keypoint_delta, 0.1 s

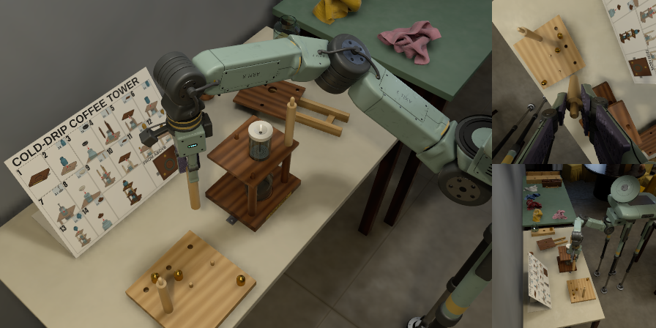R -109 829 644, 0 100 0, -35 0 94, 20. Base. Camera 1156, 0 78 62, 100 0 0

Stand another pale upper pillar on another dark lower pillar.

R520482558497499510504499491 B500500500
